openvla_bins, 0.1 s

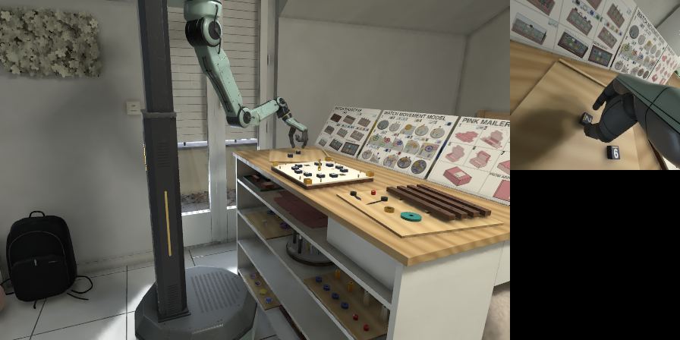R 250 -142 1780, -1 97 26, 97 7 -24, 21, tips 20 29 149, 20 84 150, 8 53 89, -13 49 79. Base. Camera 371, 0 -97 -25

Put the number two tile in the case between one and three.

128 131 129 128 126 127 45 128 128 128 128 128 128 128 128 128 128 128 128 128 128 128
